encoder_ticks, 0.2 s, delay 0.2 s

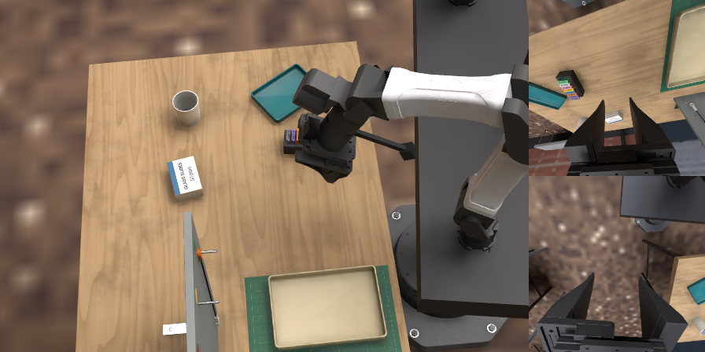R joints -30 6 90 85 88 -29, 272 -441 1015, 0 4 -100, 3 100 4, 75. L joints 15 -9 116 52 96 13, 331 234 964, 38 1 -93, 1 100 2, 42. Camera 335 1003 2224, 8 -51 -86, -100 -8 -5
1703,2115,3067,3020,3049,1719,75,2224,1945,3367,2638,3144,2200,42

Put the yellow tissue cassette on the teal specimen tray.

1703,2115,3067,3020,3049,1719,75,2396,2035,3389,2461,3258,2335,42
